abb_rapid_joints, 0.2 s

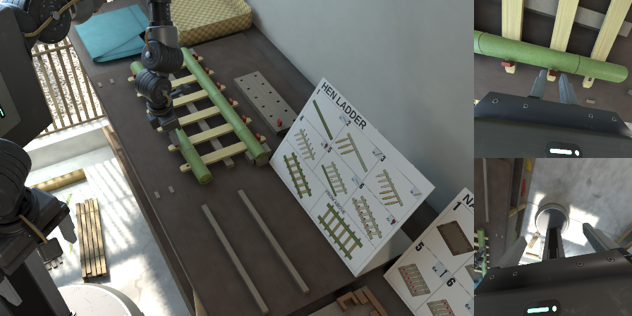R joints 120 17 -95 130 -74 24 -154, 373 -100 423, 0 0 -100, 0 -100 0, 110. L joints 20 88 -87 127 -24 -45 -20, 177 502 72, 10 14 -98, 83 -56 0, 26. Torso joints 921. Base. Camera 818 -300 1092, -32 59 -74, 88 48 0
T_ROB_R: MoveAbsJ [120.0,16.6,-94.9,130.3,-73.5,24.2,-153.9], vmax, fine, tool0;
T_ROB_R: g_MoveTo 110.0;
T_ROB_L: MoveAbsJ [20.1,88.1,-87.1,126.8,-24.4,-44.8,-19.6], vmax, fine, tool0;
T_ROB_L: g_MoveTo 25.8;
Set_torso [920.6];
Set_base [0.0,0.0,0.0];

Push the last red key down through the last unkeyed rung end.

T_ROB_R: MoveAbsJ [120.0,16.4,-94.9,130.1,-73.6,24.3,-154.1], vmax, fine, tool0;
T_ROB_L: MoveAbsJ [23.8,89.6,-83.3,123.0,-31.7,-38.0,-17.7], vmax, fine, tool0;
